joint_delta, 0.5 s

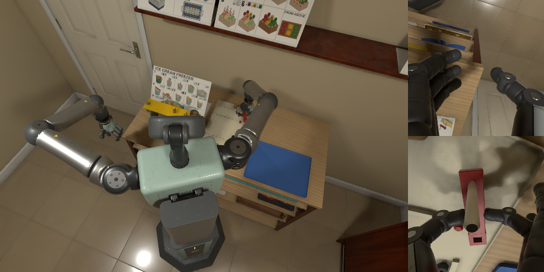R joints 90 50 -128 58 -57 18 -154, 566 -537 29, -1 -2 -100, -21 -98 2, 20, tips 0 -20 128, 23 81 144, 0 17 130, -23 81 144. L joints 117 53 -130 106 -68 10 25, 507 338 172, 1 0 -100, 41 91 0, 40, tips 0 30 145, 23 -28 147, 0 -28 146, -23 -28 147. Torso joints 840. Base. Camera -310 22 1327, 51 -15 -85, -24 -97 3

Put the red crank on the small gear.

R513512517538479477551485t500502499i500500500m500495498r500499501 L500501500501500500500501t500500500i500499500m500499500r500499500 B500500500
